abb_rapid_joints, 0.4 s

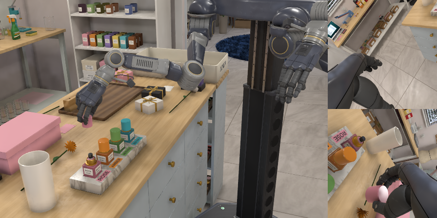R joints -31 66 61 69 -36 -66 -62, 687 -206 174, 18 -34 -92, 90 44 2, 29, tips 15 23 124, 25 67 125, 7 68 125, -10 42 56, -22 42 51. L joints 92 78 -43 113 87 -102 13, 356 401 349, 0 0 -100, -100 0 0, 96, tips 15 12 123, 21 -106 124, 4 -106 125, -13 -107 122, -28 -104 102. Torso joints 691. Base. Camera 1259 902 737, -59 -70 -40, -75 66 -3
T_ROB_R: MoveAbsJ [-30.9,65.7,60.8,68.8,-36.2,-66.3,-62.1], vmax, fine, tool0;
T_ROB_R: g_MoveTo 29.4;
T_ROB_R: Set_thumb [15.0,23.2,124.2];
T_ROB_R: Set_index [25.1,67.3,125.1];
T_ROB_R: Set_middle [6.9,67.8,124.8];
T_ROB_R: Set_ring [-10.3,42.1,56.2];
T_ROB_R: Set_little [-21.9,41.5,51.0];
T_ROB_L: MoveAbsJ [92.4,78.3,-42.6,113.1,86.6,-102.3,13.0], vmax, fine, tool0;
T_ROB_L: g_MoveTo 96.0;
T_ROB_L: Set_thumb [15.1,12.0,123.1];
T_ROB_L: Set_index [21.1,-105.7,124.2];
T_ROB_L: Set_middle [4.0,-106.2,125.3];
T_ROB_L: Set_ring [-12.5,-106.9,121.5];
T_ROB_L: Set_little [-28.1,-104.4,102.2];
Set_torso [691.3];
Set_base [0.0,0.0,0.0];

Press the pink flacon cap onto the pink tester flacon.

T_ROB_R: MoveAbsJ [-30.3,72.3,55.5,43.9,-48.1,-55.3,-40.4], vmax, fine, tool0;
T_ROB_R: g_MoveTo 14.9;
T_ROB_R: Set_thumb [20.0,59.2,111.2];
T_ROB_R: Set_index [21.9,49.7,119.2];
T_ROB_R: Set_middle [6.0,51.9,118.2];
T_ROB_R: Set_ring [-10.5,42.4,56.1];
T_ROB_R: Set_little [-21.4,41.7,51.7];
T_ROB_L: MoveAbsJ [92.4,78.4,-42.5,113.1,86.7,-102.3,13.1], vmax, fine, tool0;
